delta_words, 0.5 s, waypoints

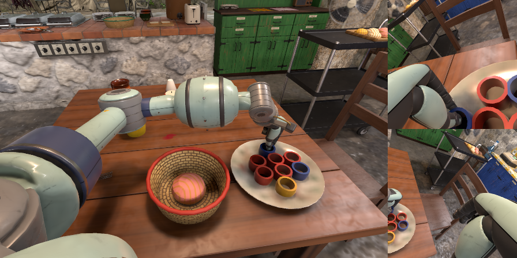R 272 50 164, 0 100 0, 61 0 80, 96, tips 15 -12 123, 21 106 124, 4 106 125, -13 107 122. L 234 412 454, 1 100 0, -72 1 -70, 0, tips 15 -40 124, 17 -55 126, 6 -44 70, -10 -40 62. Camera 1208, 0 61 80, 100 1 0

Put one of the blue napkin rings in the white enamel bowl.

R right 0 L left 12 up 68 away 25 tipaway 1 ccw 2t501490497i502511496m500500496r500500497
